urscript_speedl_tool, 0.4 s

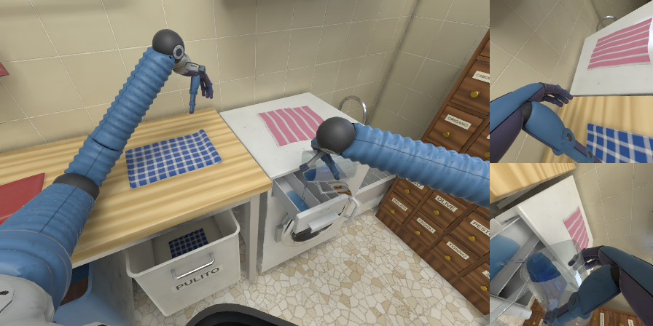R 272 491 552, 45 89 10, -20 -1 98, 96, tips 16 -13 142, 23 98 142, 6 99 142, -10 99 138. L -168 374 776, 0 100 0, -34 0 -94, 116, tips 15 27 139, 23 -111 142, 6 -111 142, -11 -111 137. Camera 580, -1 66 75, 100 1 0

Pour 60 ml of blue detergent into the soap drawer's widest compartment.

speedl(in_tool([-0.002, -0.001, 0.031, 0.00, 0.34, 0.00]), a=5) # right
rq_move(77) # right
set_thumb([0.000, 0.000, 0.000]) # right
set_index([0.000, 0.000, 0.000]) # right
set_middle([0.000, 0.000, 0.000]) # right
set_ring([0.000, 0.000, 0.000]) # right
speedl(in_tool([0.000, 0.000, 0.000, 0.00, 0.00, 0.00]), a=5) # left
rq_move(0) # left
set_thumb([0.000, 0.000, 0.000]) # left
set_index([0.000, 0.000, 0.000]) # left
set_middle([0.000, 0.000, 0.000]) # left
set_ring([0.000, 0.000, 0.000]) # left
